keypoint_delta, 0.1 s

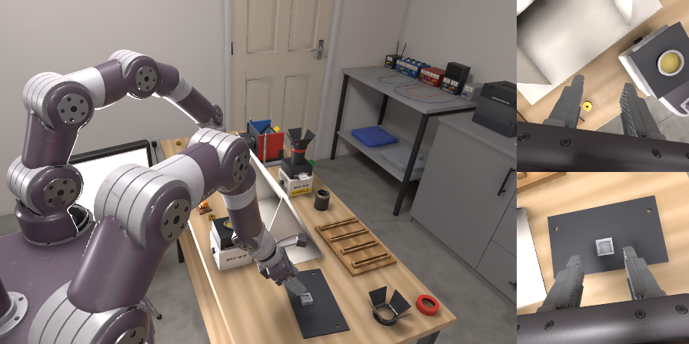R 126 717 631, 56 82 13, 22 0 -98, 50. L -59 609 911, 28 96 -5, -41 7 -91, 46. Base. Camera 810, 2 53 85, 100 -4 0

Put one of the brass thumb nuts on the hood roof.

R500500499500501500501501500 L490537518467505509479507504 B500500500
